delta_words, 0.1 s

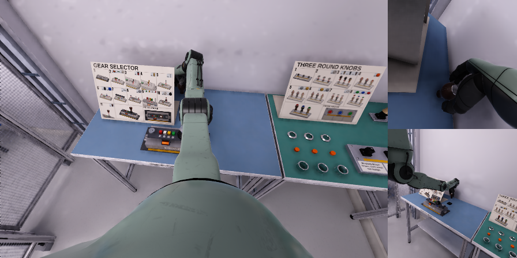R -78 646 796, 13 98 17, -79 0 61, 64, tips 19 15 149, 30 97 150, 8 98 150, -13 48 80. Base. Camera 1560, 0 81 58, 100 0 0

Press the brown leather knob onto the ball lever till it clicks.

R right 0 close 7t500504500i500495500m500495500r500500500 B500500500
